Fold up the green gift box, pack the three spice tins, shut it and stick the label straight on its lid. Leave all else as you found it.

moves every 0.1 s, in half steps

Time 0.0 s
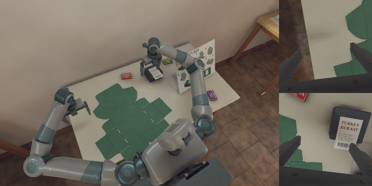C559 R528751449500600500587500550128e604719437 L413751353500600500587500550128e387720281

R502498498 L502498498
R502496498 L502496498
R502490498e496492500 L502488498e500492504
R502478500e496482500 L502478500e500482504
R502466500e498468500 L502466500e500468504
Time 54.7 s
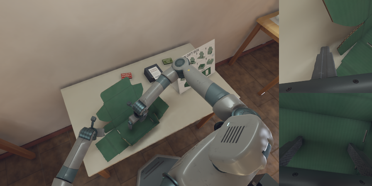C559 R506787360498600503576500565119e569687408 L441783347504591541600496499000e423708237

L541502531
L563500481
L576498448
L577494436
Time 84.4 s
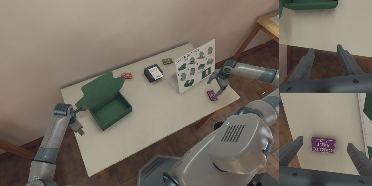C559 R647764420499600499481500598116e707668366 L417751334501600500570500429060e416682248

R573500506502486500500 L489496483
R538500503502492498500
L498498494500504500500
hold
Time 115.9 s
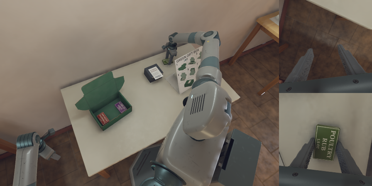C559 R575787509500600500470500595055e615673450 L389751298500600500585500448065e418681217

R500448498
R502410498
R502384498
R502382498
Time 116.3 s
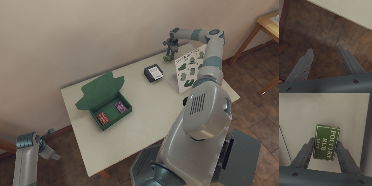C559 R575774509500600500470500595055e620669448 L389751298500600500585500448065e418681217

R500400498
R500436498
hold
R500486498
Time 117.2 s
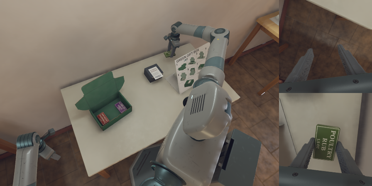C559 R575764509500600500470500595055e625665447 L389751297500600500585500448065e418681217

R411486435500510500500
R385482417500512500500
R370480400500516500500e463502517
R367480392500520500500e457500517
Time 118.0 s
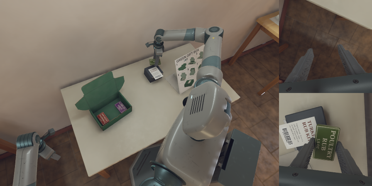C559 R539759479500600500490500600055e616665450 L389751297500600500585500448065e418681217

R412490350498536500500
R418490344498540500500
R424492343498542500500e431508517
R423494341498542500500
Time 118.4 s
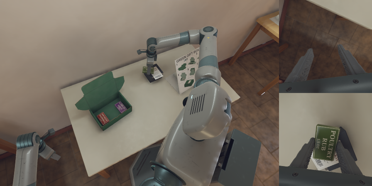C559 R526758455500600500511500599055e608667453 L389751297500600500585500448065e418681217

R424494343498542500500
R420494346498542500500
R412494348498542500500
R406496353500540500500e354524507
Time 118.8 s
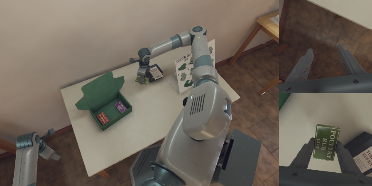C559 R513758431500600500533500594055e592670455 L388751297500600500585500448065e418681217

R399498357500540500500e339528498
R393500364500540500500e333528489
R384500371498538502500e326526475
R378502377498538502500
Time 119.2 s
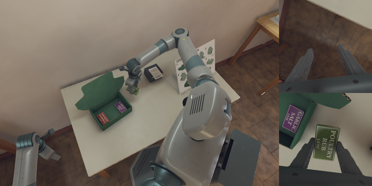C559 R498758412501600500551499586055e566674454 L388751297500600500585500448065e418681217

R372502382498536502500
R371504386500536502500
R371506392500536502500
R378508399500534502500e354524427
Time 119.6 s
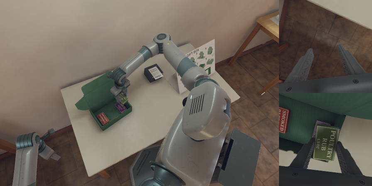C559 R478759393501600500567500574055e539679446 L388751297500600500585500448065e418681217

R397520416500528502500
R423538436500520502500
R455568461500512502500
R477594482
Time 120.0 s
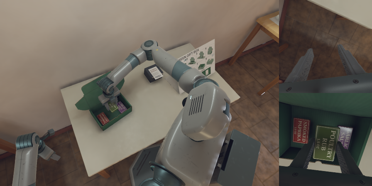C559 R462763380501600500577499563055e523683436 L388751297500600500585500448065e418681217

R494610494
R500610500
R502588500e501548482
R502562500e499532486
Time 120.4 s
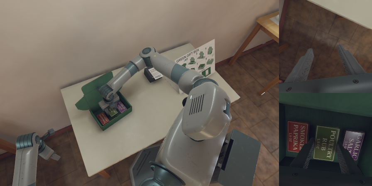C559 R460781378501600500578500562055e523694432 L388751297500600500585500448065e418681217

R502534500
R504518500500500500512
hold
hold
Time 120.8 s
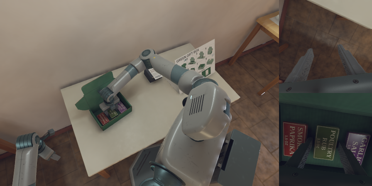C559 R460786378500600500578500562067e523696431 L388751297500600500585500448065e418681217

R502500502
R502498500 L502496504
R502484500 L502484524
R502470500 L498470552498500498500
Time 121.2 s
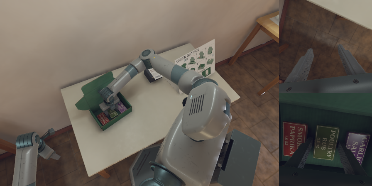C559 R460785378500600500578500562067e523696431 L388750299500600500585500448065e418681218

R502458502 L495452589
R502454502 L493438617498500496500
R502444502 L492428635498500496500
R502432500 L491424643498500496500
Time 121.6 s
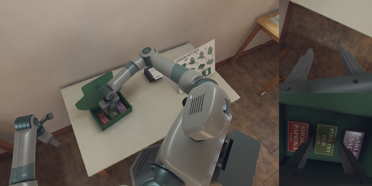C559 R460778379500600500578500562067e523692433 L386741316503600499585497448065e414678234

R502422500e495456512 L491422645496500496500
R504420500e495452512 L491422645
R504430500 L491422643498500496500
R504442500 L493426639498500498500
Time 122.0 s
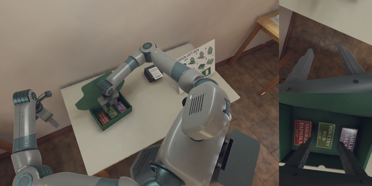C559 R460766379500600500578500562067e522685435 L384729339506600497585494448065e413672260

R502454500 L493436619498502498500
R502460500 L497450592
R502470498 L498468556500500500500
hold
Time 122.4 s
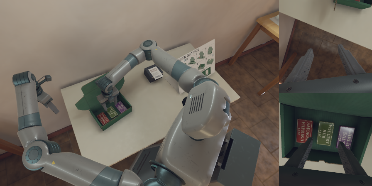C559 R460760379500600500578500562067e522682436 L384722354507600496585492448065e417665280

hold
hold
L502498500
L502498500
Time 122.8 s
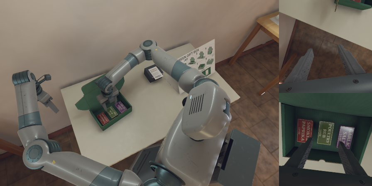C559 R460760378500600500578500562067e522681436 L383722354507600496585492448065e418665281

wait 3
R502500500
hold
hold
B498503496
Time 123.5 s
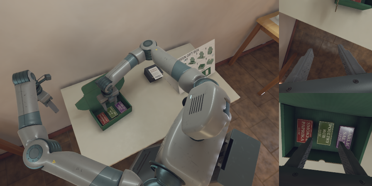C559 R460760379500600500578500562067e522681436 L383722355507600496585492448065e418664281

L504496498 B492510484
R504498498 B484521466
L506494494 B477531450
B472539438
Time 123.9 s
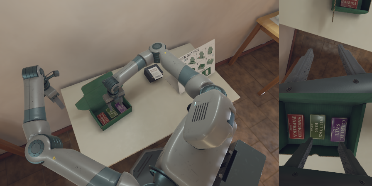C559 R471760378500600500585500553067e536681430 L392721363506600495579492439065e418664284

B469543432
B469544431
B472540436
B476533446
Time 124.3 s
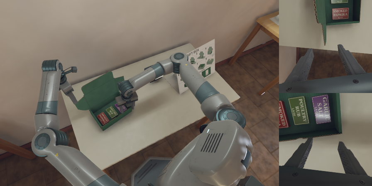C559 R489760373500600500592500538067e564681412 L408721371505600495568493427065e421664291

B483523461
B491512480
hold
hold
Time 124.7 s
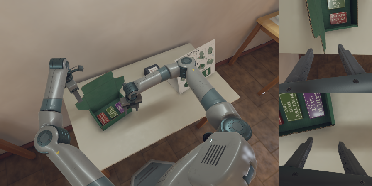C559 R495760371500600500595500532067e573681403 L415722374505600494563492422065e423664294

hold
hold
hold
hold
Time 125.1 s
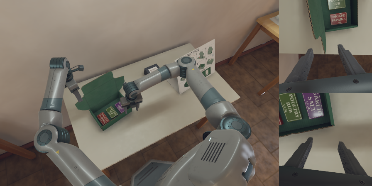C559 R496760371500600500595500532067e573681404 L415721374505600494563493422065e423664294

hold
hold
hold
hold
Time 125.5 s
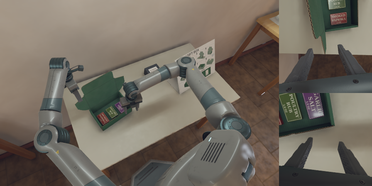C559 R495760371500600500595500532067e573681404 L415722375505600494563492422065e423664294

hold
hold
hold
R499490508500480500500
R497482516500460500500 L502498496
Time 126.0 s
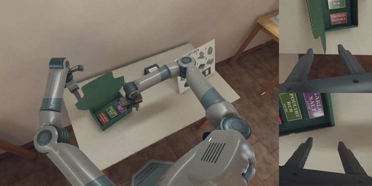C559 R495760372500600500593500536067e573681404 L415721374505600494563492422065e423664294

R496472528500436500500
R495466533500424500500 L502500494
R495464537500416500500
R493464537500414500500 L502500494
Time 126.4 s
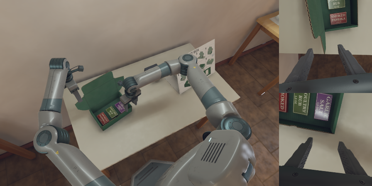C559 R494755377500600500571500570067e574677405 L415722374505600494563492422065e422665294

R493464539500414500500e502464506
R493464537500412500500
R495462539500412500500 L502500496
R495462537500412502500 L502500494
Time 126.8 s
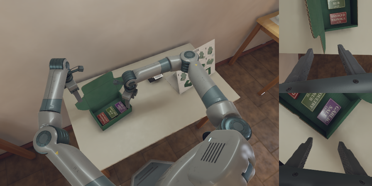C559 R493749383501600499531500595067e574672406 L415722374505600494563492422065e422665293

R495462539500414502500
R493462539500414502497
R493464537502412500497 L502498496
R493462539502412500500e494472500 L502500494
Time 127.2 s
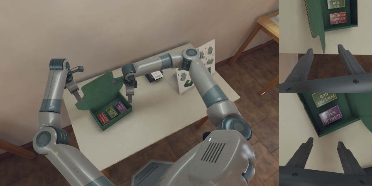C559 R492744390500600499484501599064e575668406 L415722373505600494563493422065e422665293

R489454543502412500500
R488442549500416500500 L502500494500498500500
R481418560500432500500
R475398570500450500500 L502500496
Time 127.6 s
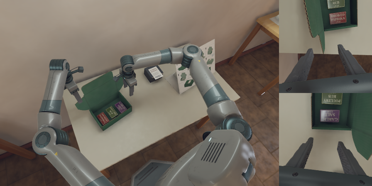C559 R490736396500600500447501585064e575663406 L415722373505600494563492423065e421665292

R468394575500472500500
R462410577498486498500 L502500494
R450444580496496496500
R442476583494498494500e407490469
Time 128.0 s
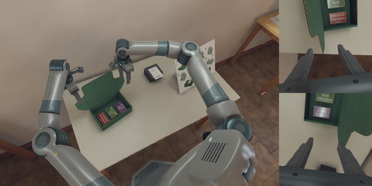C559 R483721411502600497437503577064e569656405 L415723373505600494563492423065e421666292

R442500577493500492500e397498460 L500500494
R449510566494500494500
R467510543
hold
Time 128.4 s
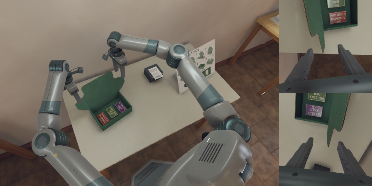C559 R475723421505600493436509577064e554656399 L414723372505600494563492423065e421667291

R496500506
hold
hold
hold
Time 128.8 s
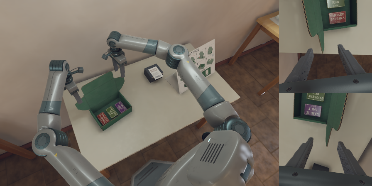C559 R475723421504600494437508577064e553656399 L415723372505600494563492423065e421666291

hold
R502520496 L504518500
R501540492 L508538499
R501562490500502498500 L510560501500502500500
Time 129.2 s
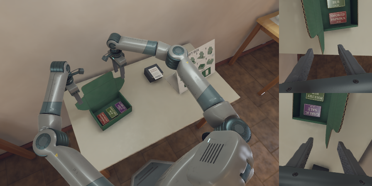C559 R475726421505600494437508577064e553657399 L415726372505600494563492423065e421668292

R501570490 L510570501
R499570488 L510570501
R499562490500502500500 L510562501
R501540492 L508540499500500500500
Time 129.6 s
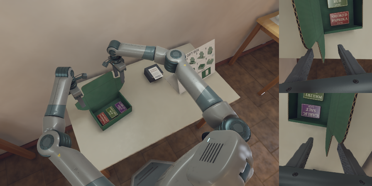C559 R474737420506600493438509578064e552664398 L417737373505600494562492422065e422674292

R502520494500500500468 L504520500500500500468
L502506498
hold
hold
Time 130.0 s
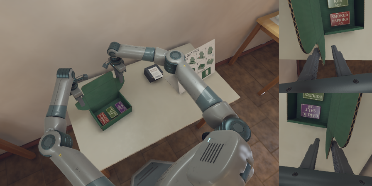C559 R474739419506600493437509578032e552665398 L417739373505600494562492422033e422676292

R502498498500500502468 L502498498500500500468
hold
hold
hold
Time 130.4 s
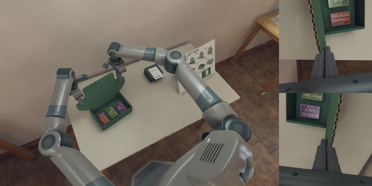C559 R474739419505600494437508578001e553665398 L417739373505600494562492422002e422676292

R504498498500504500500 L504498496500498500500
R507498491502522500500 L507498491500480502500
R511498483504542500500e510496505 L515498487500458504500
R512498477506564502500e521494510 L521498482502436506500
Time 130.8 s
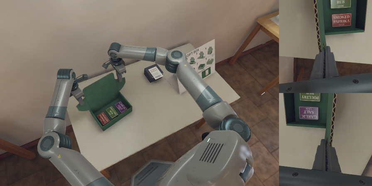C559 R475739418504600495448507585001e554665399 L418739372504600495572493431002e421676291

R514498471508578501500e523492512 L527498482503422508500
R511498467506586502500 L529498482503414508500e488514481
R509500467506590502500e519500509 L531498486502410506500e491508483
R505500465504590502500e514502505 L531500488502408506500
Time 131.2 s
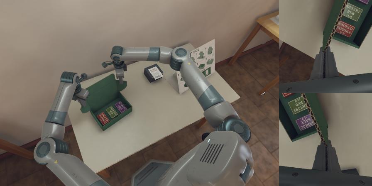C559 R477739415502600498485502599001e559663401 L421739370502600498593498464002e418679286

R503500466504592504500e514506505 L533500489504408504500
R501500466504590504500e510502503 L533500491504410504500
R497502466504590506500 L534500495506410504500
R495502466504590506500 L532502498506410504500
